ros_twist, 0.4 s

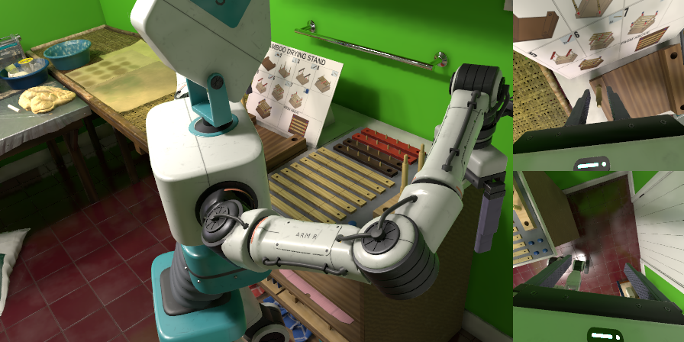R 439 -300 319, 0 0 -100, 0 -100 0, 128. L 273 771 163, 1 0 -100, 19 -98 0, 40. Base. Camera 1 -882 923, 13 82 -56, 96 -24 -13

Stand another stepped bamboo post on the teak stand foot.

right_twist: {linear: {x: 0.000, y: 0.000, z: 0.000}, angular: {x: 0.00, y: 0.00, z: 0.00}}
right_gripper: {position: 0.128}
left_twist: {linear: {x: 0.120, y: -0.132, z: 0.076}, angular: {x: -0.01, y: -0.01, z: 0.00}}
left_gripper: {position: 0.037}
cmd_vel: {linear: {x: 0.000, y: 0.000}, angular: {z: 0.000}}
